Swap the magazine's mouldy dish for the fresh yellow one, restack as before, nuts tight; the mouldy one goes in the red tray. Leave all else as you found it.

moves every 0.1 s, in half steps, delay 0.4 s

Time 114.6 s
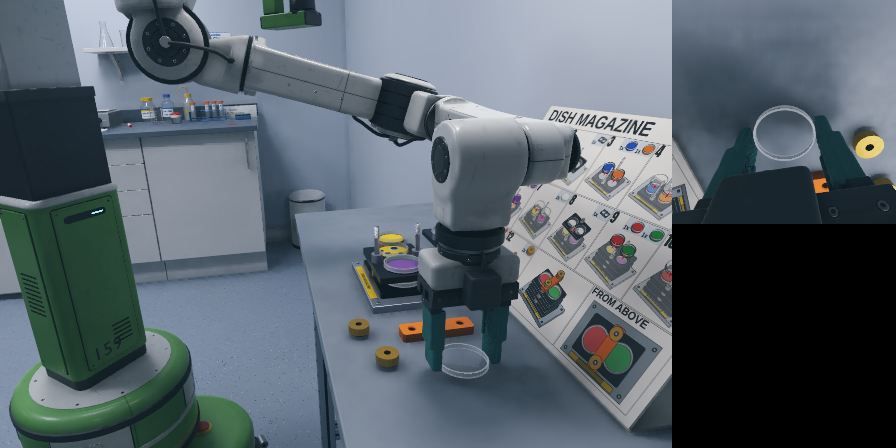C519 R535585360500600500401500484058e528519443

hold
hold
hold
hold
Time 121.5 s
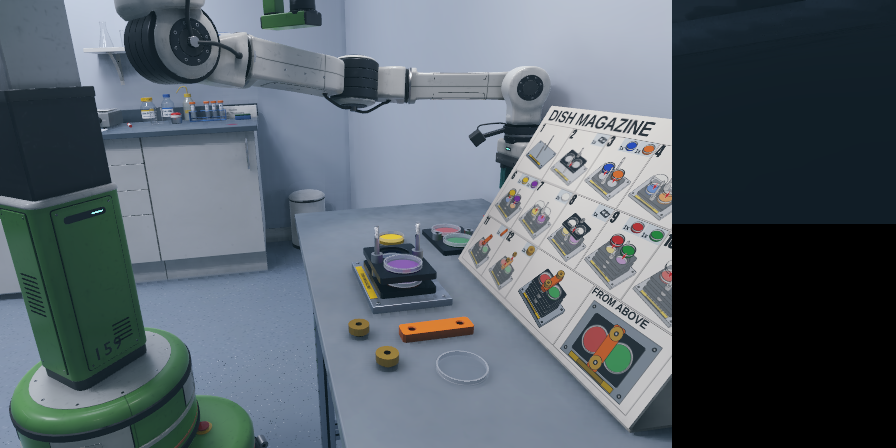C519 R591574475500600500520500402052e510510493

R497516497
R493532496
R493542496
R499540499
R500532500
R499522499500500500516
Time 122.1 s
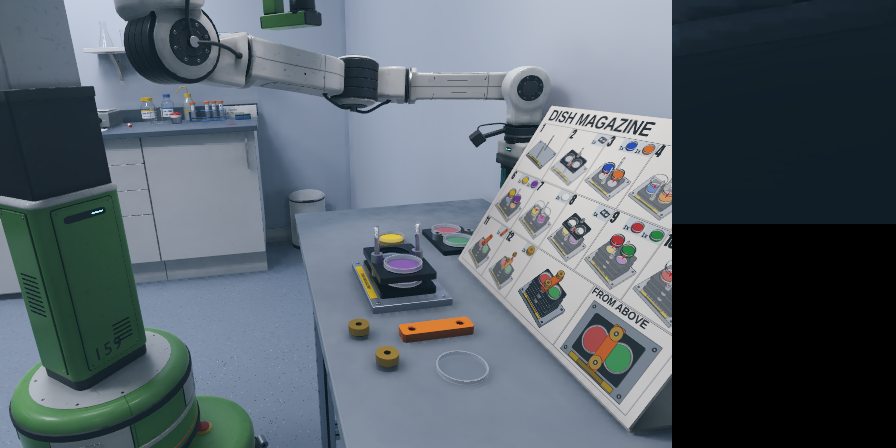C519 R591575475500600500519500402052e510511493

R499512499
hold
hold
hold
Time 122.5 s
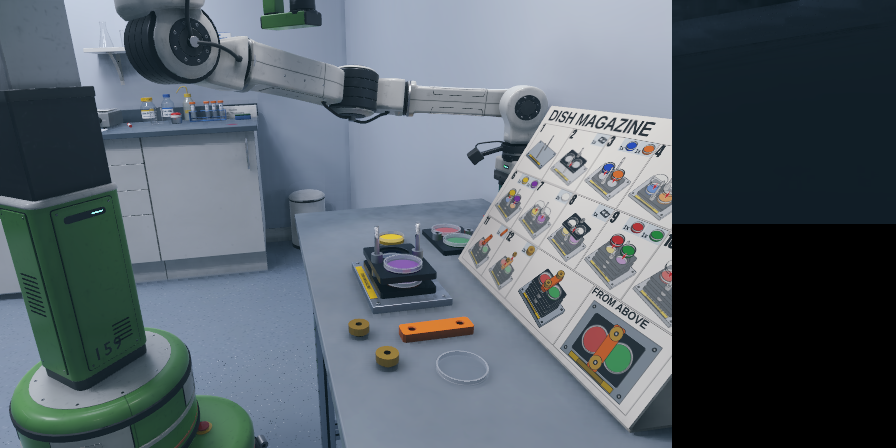C519 R590583474500600500519500402052e510515492

hold
hold
hold
R497482500
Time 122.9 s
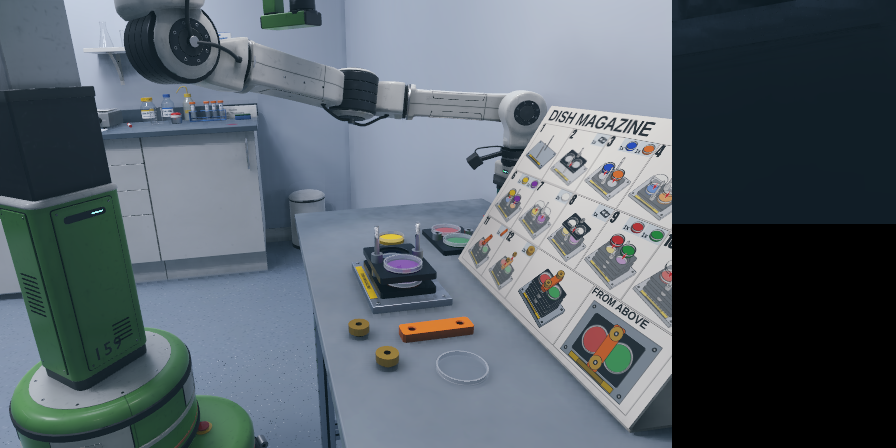C519 R590585474500600500519500402066e510516492

R487466499500504500500
R457460496500516500500e469482542
R425466493499526501500e446488562
R398474490499534501500e427498571
R385482489500540500500e417502570
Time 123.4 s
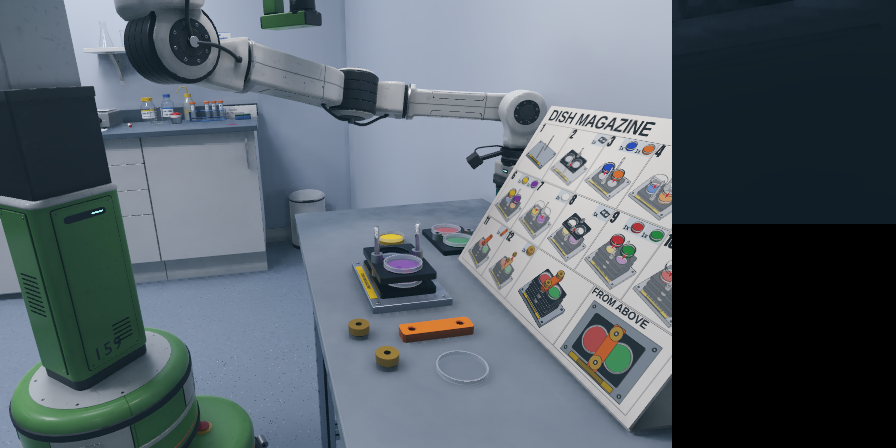C519 R590584474500600500519500402068e510516492

R378488488499542501500e415504563
R376492487499542501500e419502553
R376496487499544501500
R379498487500544503500
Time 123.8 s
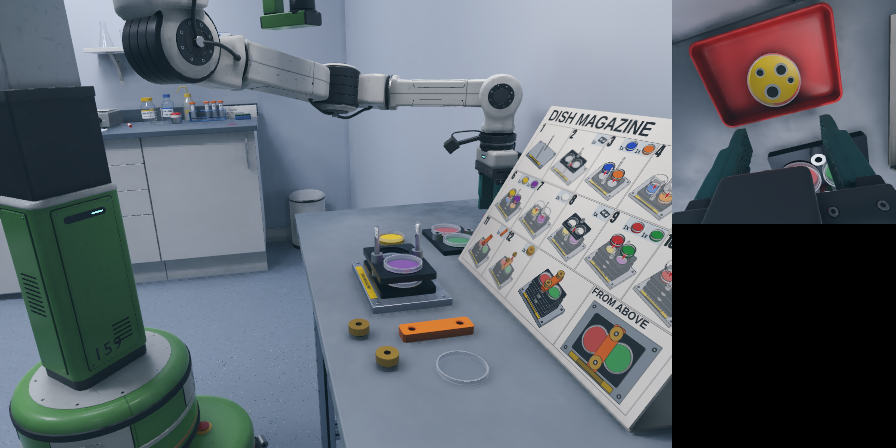C519 R575576473500600500502500400068e499513504

R386502488500540503500
R399504489499534501500
R423508492499526501500e448498518
R449512494500518503500
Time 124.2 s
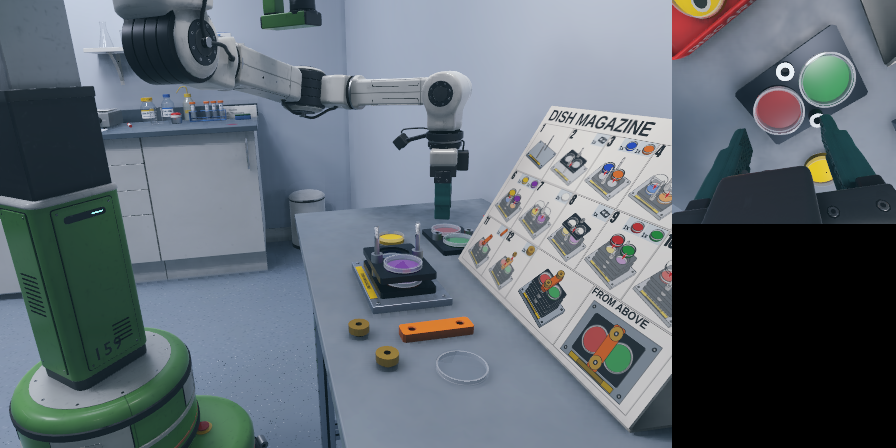C519 R549574470501600500471501404068e480514516

R476508497
R493502499499502501500
hold
hold
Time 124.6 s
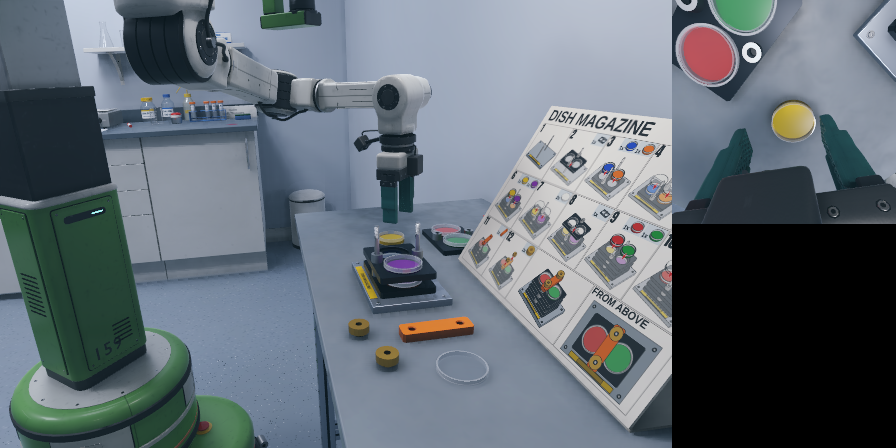C519 R528575467501600500448501415068e466515522

R501510501
R504522501
R504530501
R503534500
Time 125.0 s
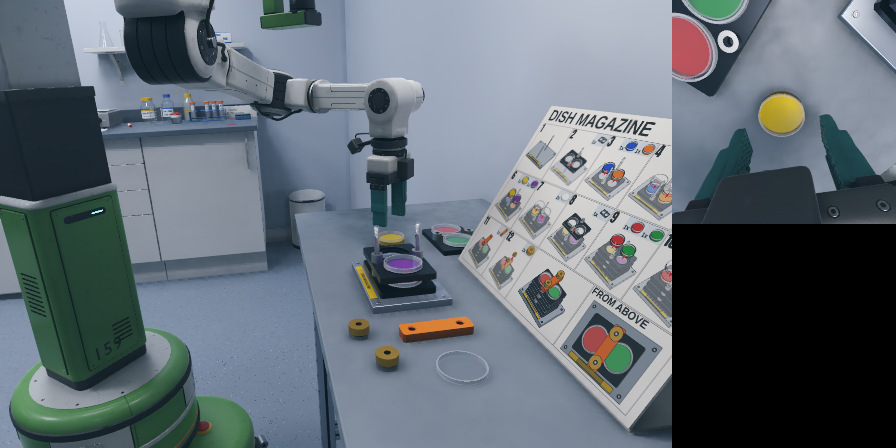C519 R525576467500600500444500417068e464515522

R501530499
R500522500500500500481
R499512501
R500506500
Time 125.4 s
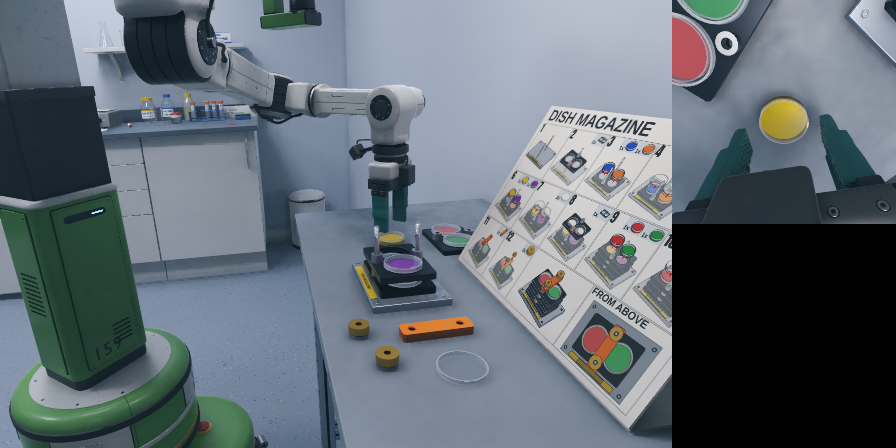C519 R526580467500600500445500417068e464517522

hold
hold
hold
hold
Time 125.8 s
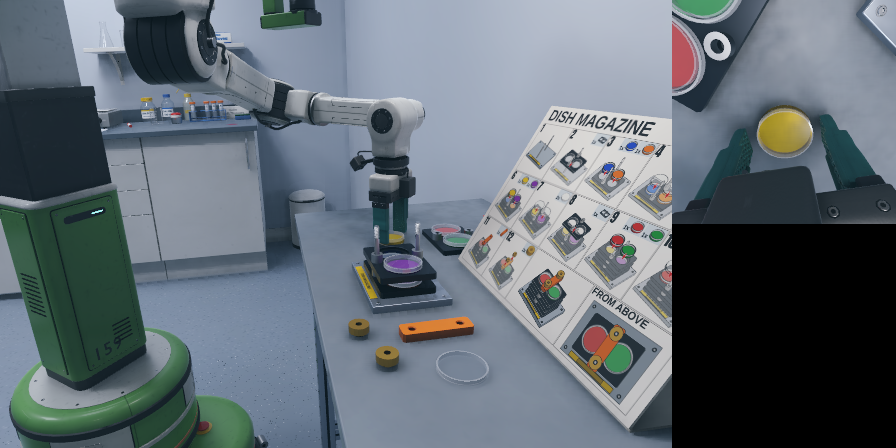C519 R526586467500600500444500417066e464520521

R500498500500500500497
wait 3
R498478493500504500500
R496454480500512500500
R495442446500530500500
R491444413500548500500
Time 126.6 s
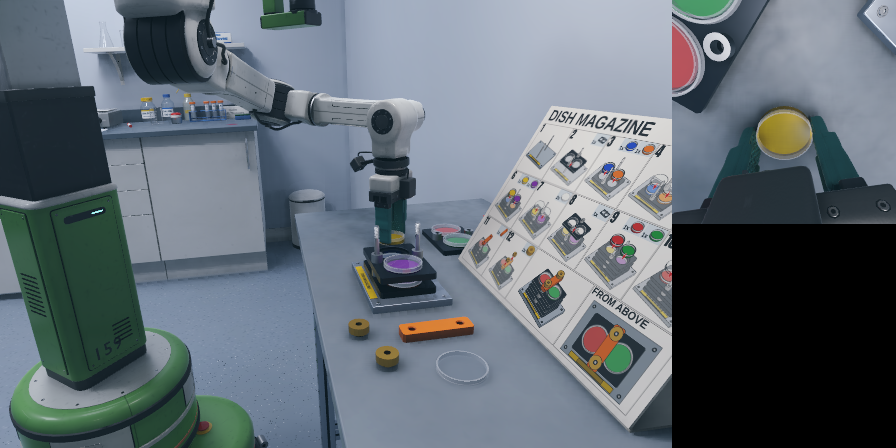C519 R526586467500600500444500417052e464520521

R490454390500560500500e591472469
R489464382500566500500e603472459
R488476383500564500500
R488486394500558500500
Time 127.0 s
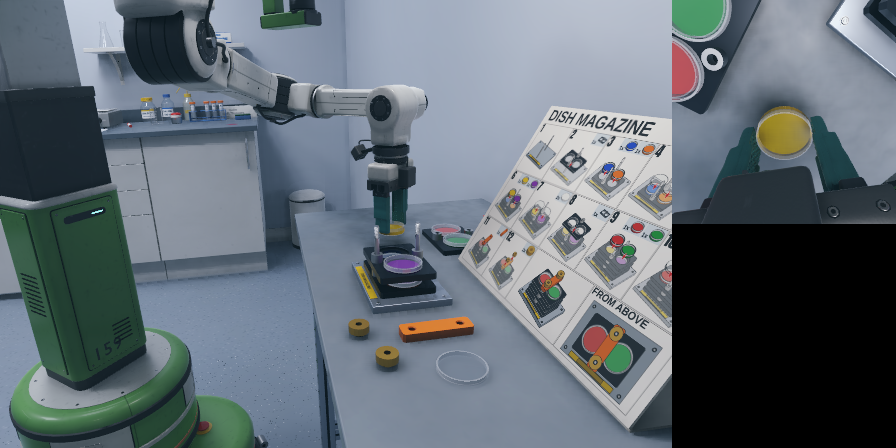C519 R526578462500600500436500423052e468516521

R491498421500544500500
R493506448500530500500
R497506473497516500500
hold
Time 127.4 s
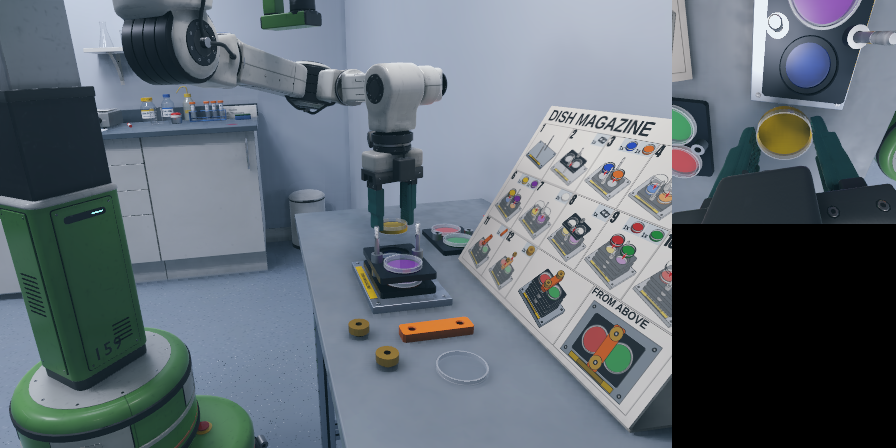C519 R523570437500600500408500461052e489511512

R500500500500500500500
hold
hold
R499502501
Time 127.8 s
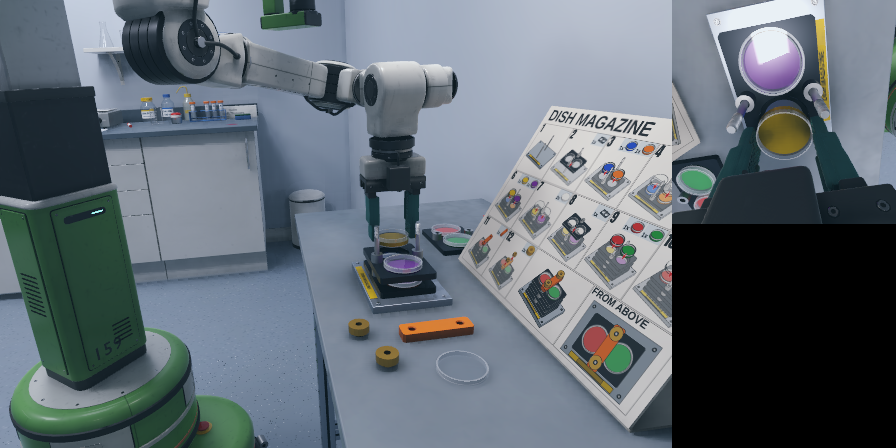C519 R522570425500600500401500485052e499512504

R500508500
R500516500
R500520500
R500520500
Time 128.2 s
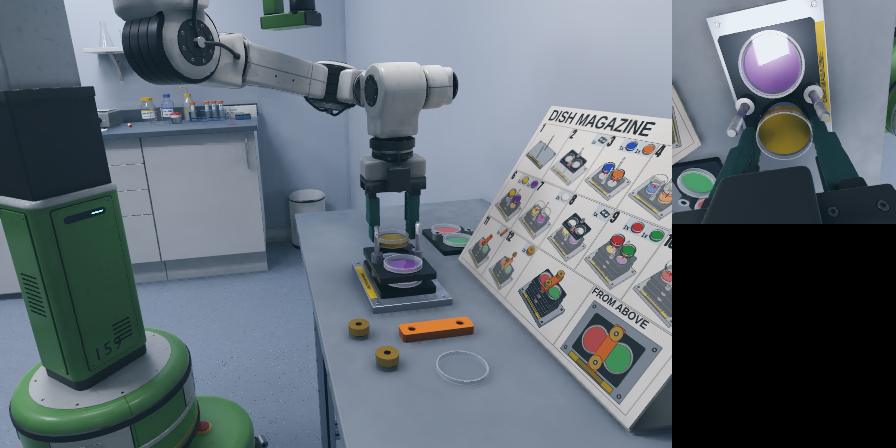C519 R522570425500600500401500485052e499512504

R500516500
R499510501
hold
hold
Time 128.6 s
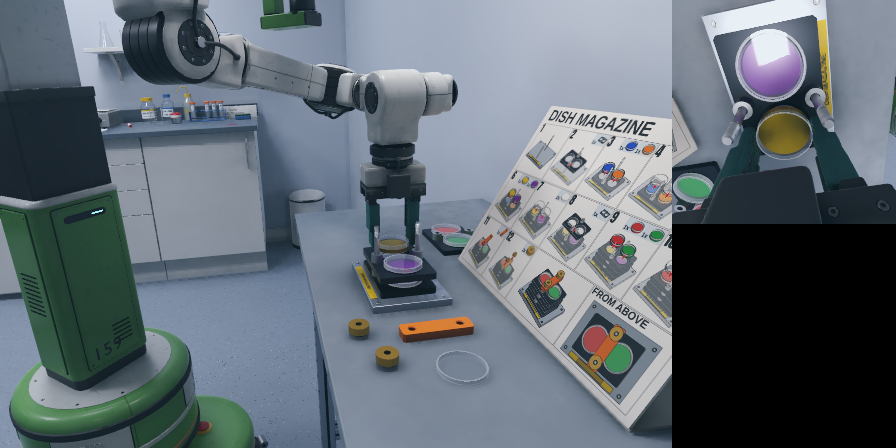C519 R522573425500600500401500485052e499514504

R499498499500500500516
hold
hold
hold
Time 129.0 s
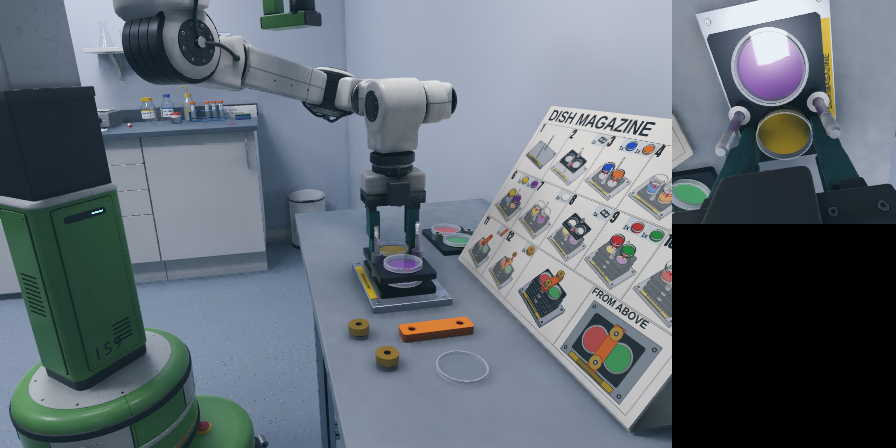C519 R522576425500600500401500485052e498515504

R500500500
hold
hold
hold
R500476500
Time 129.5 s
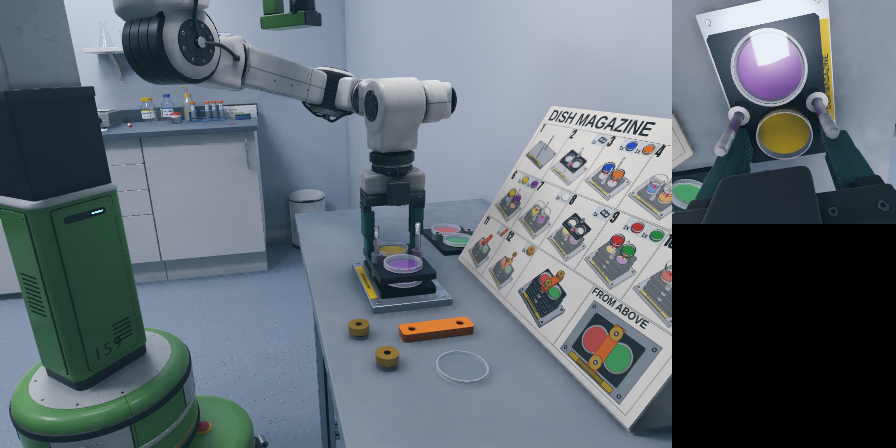C519 R522576425500600500401500485068e498515504

R500448500
R500418500e513452501
R500400497
R504408484e525476482
R507432466500500500506e537496466
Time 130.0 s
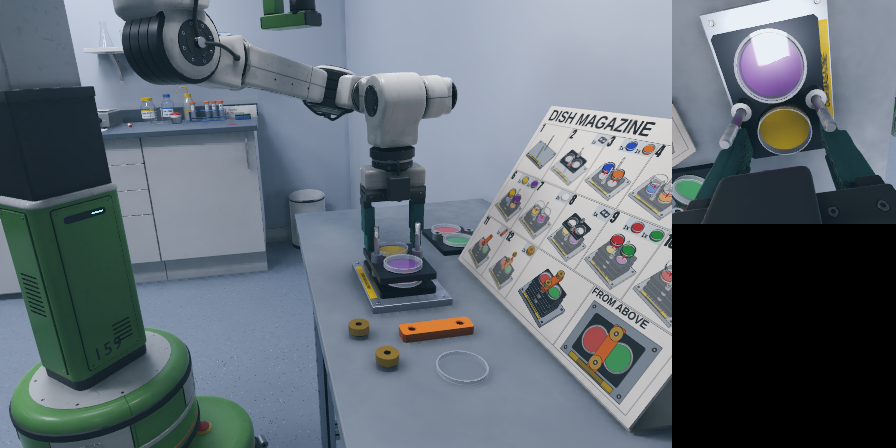C519 R522572425500600500401500485068e499514504

R513466433
R517494404
R523520389
R523536386
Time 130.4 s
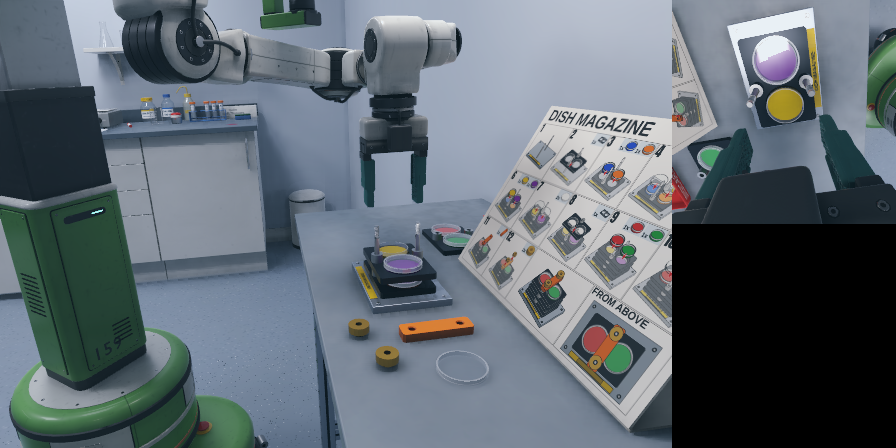C519 R523553422500600500401500485068e502506503

R522546387
R521552389e544520396
R521558392
R521562394
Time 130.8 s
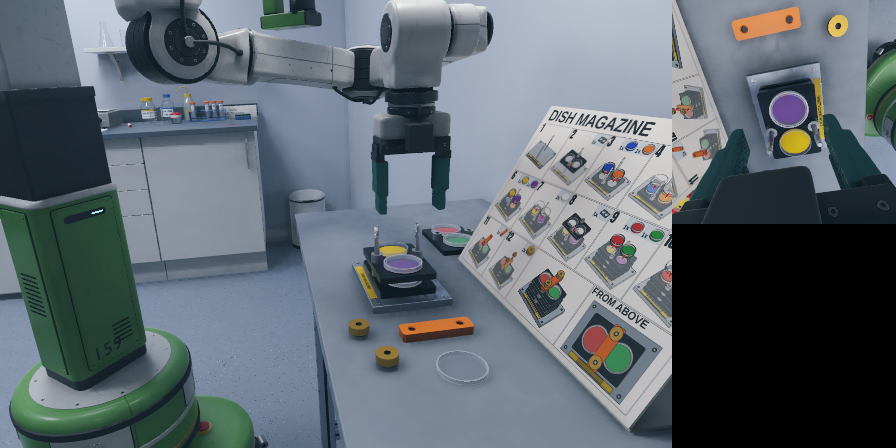C519 R527553402500600500401500485074e516506486

R518562403
R518558416
R514548437
R508536461
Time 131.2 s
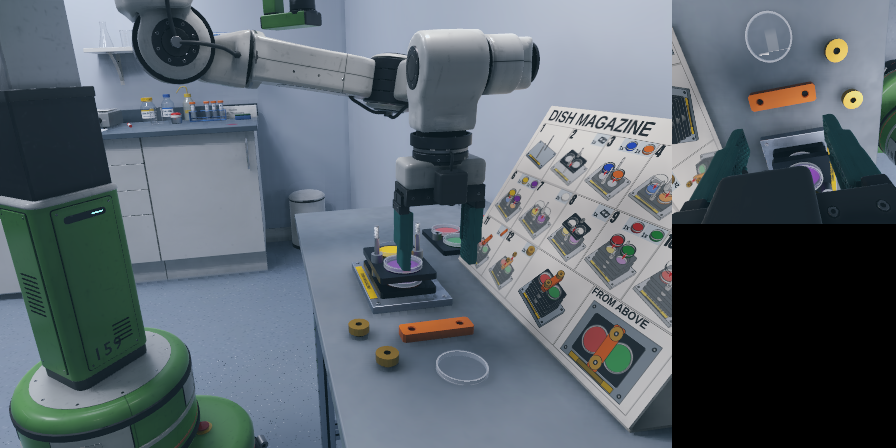C519 R531565378499600501401500485074e527511463

R505520483
hold
hold
hold
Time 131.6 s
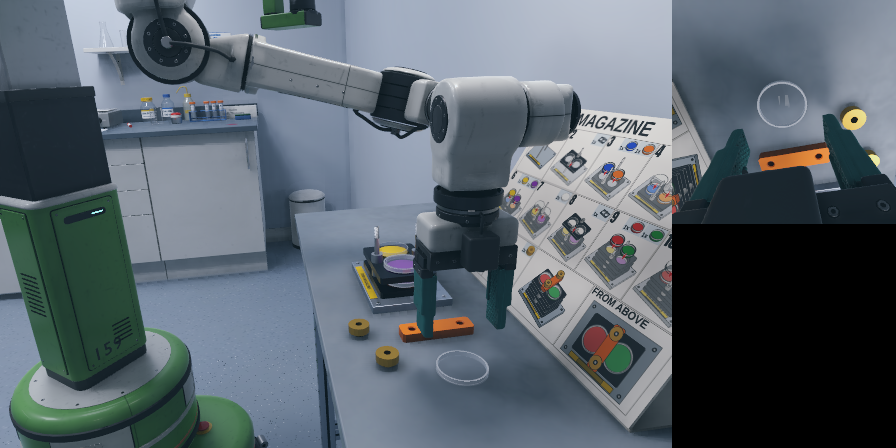C519 R535576362500600501401500485074e529517445

R500510500
R499522499e499506499
R499530499e497510500
R500532500e496512502
R499530501
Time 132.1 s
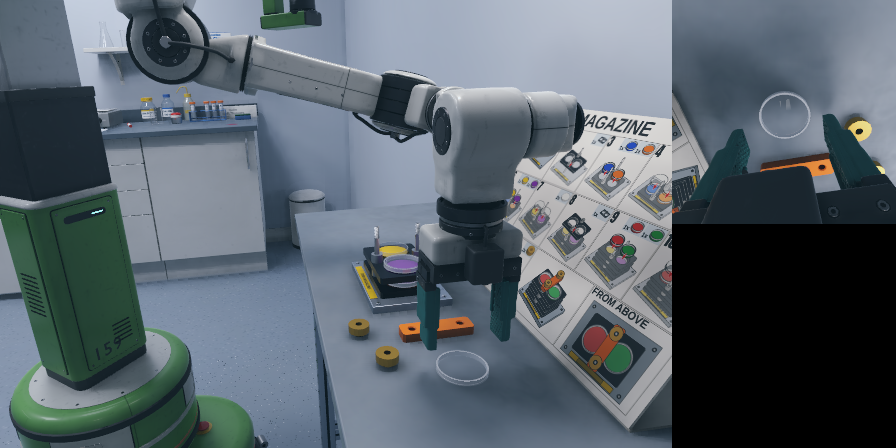C519 R535578361500600500401500485074e529518443

R500522500500500500482
R500512500
R500506500
hold
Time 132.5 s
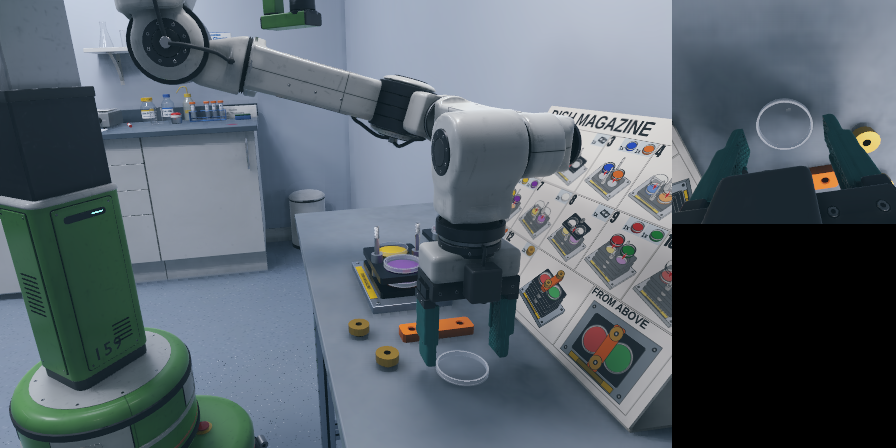C519 R535584361500600500401500485074e528520443

hold
hold
hold
hold
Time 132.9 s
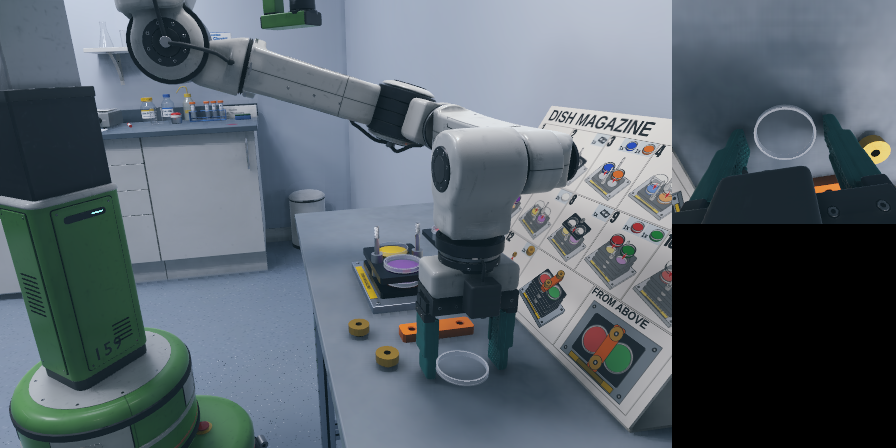C519 R535587361500600500401500485074e527522442

hold
R498480509
R495460520500500500496
R491446546
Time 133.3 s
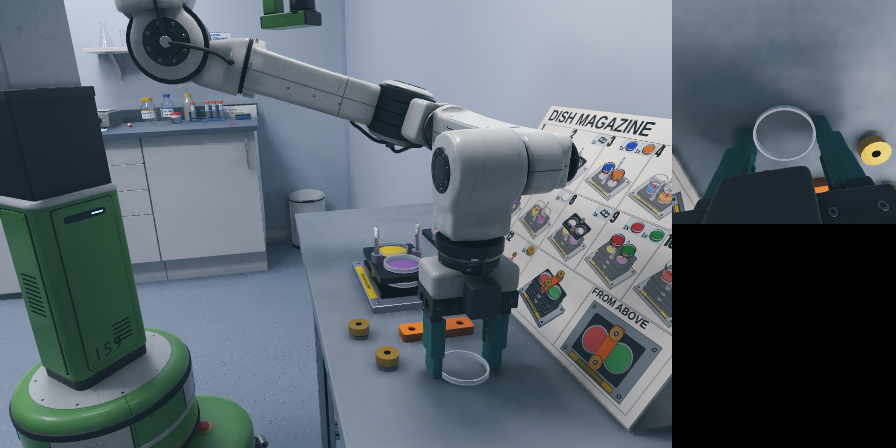C519 R535587361500600500401500485059e527522443

R486442571
R483438590e490470591
R479442600e483468598
R478446604e475472602
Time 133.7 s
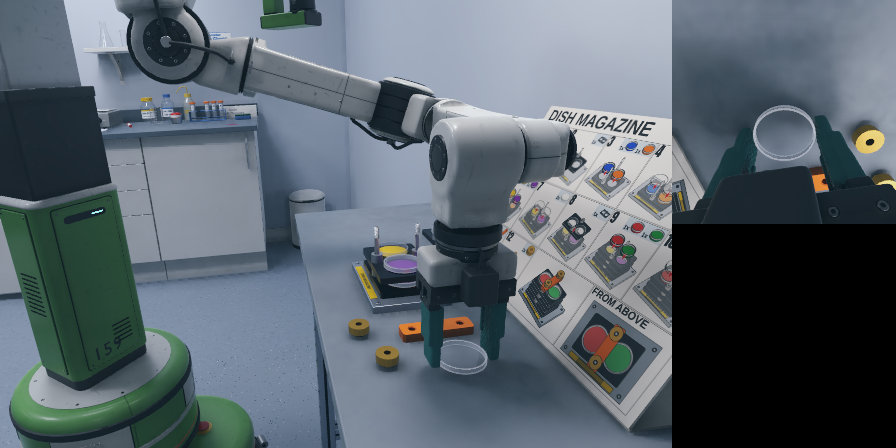C519 R535583363500600500401500485059e528520445

R479450606e465478603
R478454607e456478601
R478458610e447476606
R478464610e438476603
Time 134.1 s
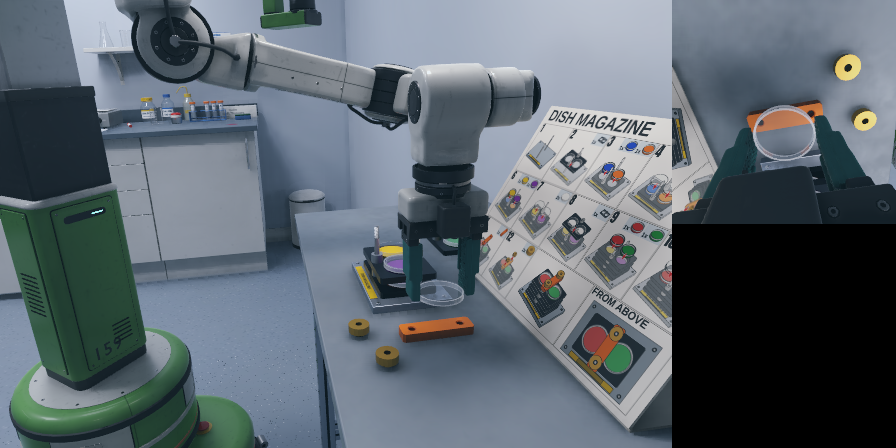C519 R531571380501600500401501485058e526514463

R478472607
R481492591
R486512569
R493536537
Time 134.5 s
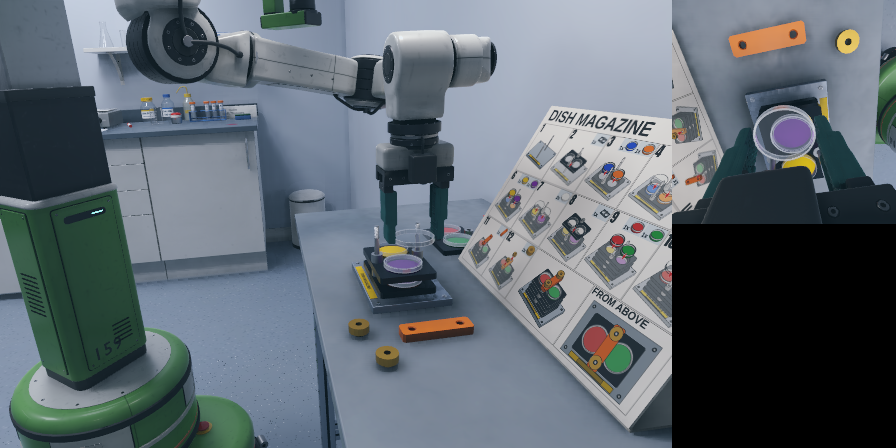C519 R526561404501600500401501485058e516510485

R498552514
R500554503
R500542500
R499524499
